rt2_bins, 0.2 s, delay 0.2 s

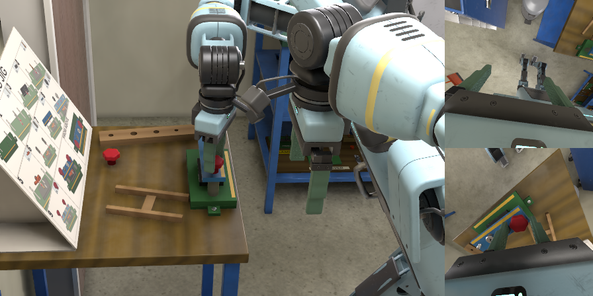R 372 -144 107, 0 0 -100, 41 91 0, 45. L 285 230 335, 0 0 -100, 0 -100 0, 110. Base. Camera 486 960 876, -10 -83 -56, -100 9 5

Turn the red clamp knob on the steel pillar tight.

0 128 128 128 127 129 211 150 128 128 128 128 128 128 0 128 128 128
